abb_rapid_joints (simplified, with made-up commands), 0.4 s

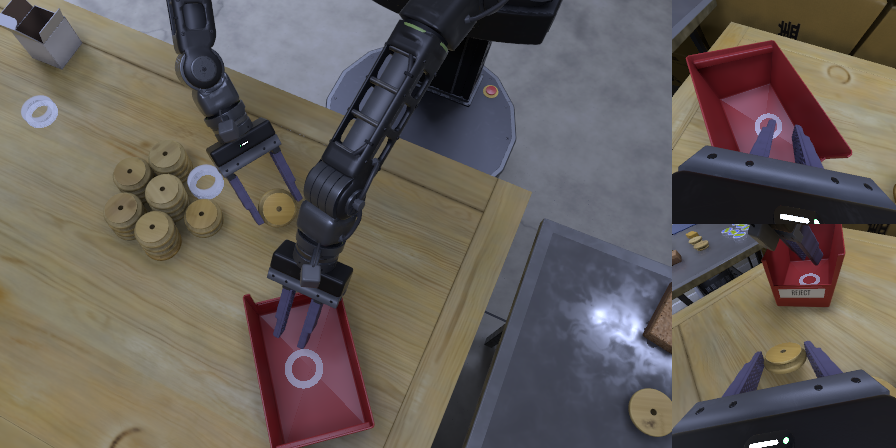R joints 27 52 26 94 12 22 -89, 638 -79 67, 35 62 -70, 87 -49 0, 68. L joints -25 77 -33 48 -1 25 21, 828 56 96, 64 1 -77, 2 -100 0, 30. Torso joints 540. Camera 936 201 959, -32 -18 -93, -44 90 -2
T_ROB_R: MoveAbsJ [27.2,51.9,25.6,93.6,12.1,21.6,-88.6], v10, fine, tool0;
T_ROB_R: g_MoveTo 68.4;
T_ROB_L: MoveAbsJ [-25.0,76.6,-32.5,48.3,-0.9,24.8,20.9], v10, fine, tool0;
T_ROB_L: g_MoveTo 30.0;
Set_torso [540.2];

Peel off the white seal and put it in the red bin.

T_ROB_R: MoveAbsJ [28.8,55.9,26.0,92.2,11.2,19.9,-90.7], v80, fine, tool0;
T_ROB_R: g_MoveTo 58.5;
T_ROB_L: MoveAbsJ [-26.9,70.9,-32.4,49.1,-1.5,30.0,19.6], v200, fine, tool0;
